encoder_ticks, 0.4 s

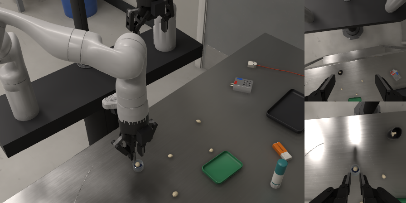R joints -16 53 -64 74 46 80 135, 594 -211 70, 0 0 -100, 0 100 0, 20. L joints 31 21 -21 72 7 88 136, 380 10 241, 0 0 -100, 12 99 0, 85. Camera 1144 -566 855, -59 44 -68, 62 79 -2
1861,2645,1321,2886,2576,2963,3587,20,2401,2285,1805,2871,2133,3052,3590,85

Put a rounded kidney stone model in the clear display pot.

1822,2566,1281,2900,2519,3017,3600,60,2401,2285,1805,2871,2133,3052,3590,85
